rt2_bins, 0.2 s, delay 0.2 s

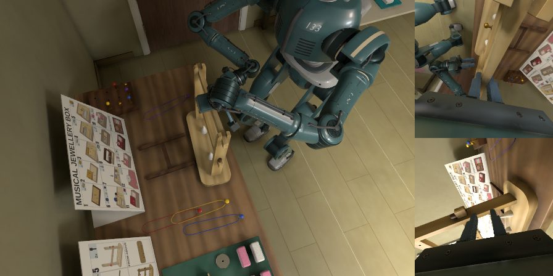R 413 -85 118, 99 0 -15, -15 8 -99, 29. L 509 52 328, -12 -42 -90, 95 -32 3, 14. Base. Camera 796 449 1097, -24 -36 -90, -81 58 -2

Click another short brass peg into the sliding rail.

0 147 95 130 163 149 104 188 128 128 128 128 128 128 254 128 128 128
